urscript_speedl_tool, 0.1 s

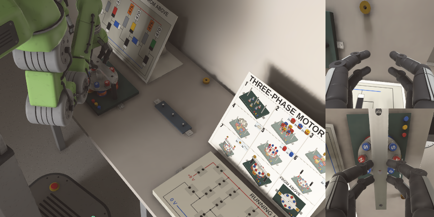R -241 1089 1182, 0 100 0, -79 0 -62, 22, tips 18 -18 145, 18 20 146, -18 20 146, -18 -18 146. L -412 1114 1392, 0 100 0, -69 0 72, 36, tips 18 26 147, 18 -26 147, -18 -26 147, -18 26 147. Base. Camera 2005, 0 75 66, 100 0 0

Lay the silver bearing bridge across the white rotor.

speedl(in_tool([0.001, -0.002, 0.009, -0.03, 0.04, 0.04]), a=5) # right
rq_move(241) # right
set_thumb([0.000, 0.000, 0.000]) # right
set_index([0.000, 0.000, 0.000]) # right
set_middle([0.000, 0.000, 0.000]) # right
set_ring([0.000, 0.000, 0.000]) # right
speedl(in_tool([0.000, 0.000, 0.000, 0.00, 0.00, 0.00]), a=5) # left
rq_move(182) # left
set_thumb([0.000, 0.000, 0.000]) # left
set_index([0.000, 0.000, 0.000]) # left
set_middle([0.000, 0.000, 0.000]) # left
set_ring([0.000, 0.000, 0.000]) # left
set_base([0.000, 0.000, 0.00])
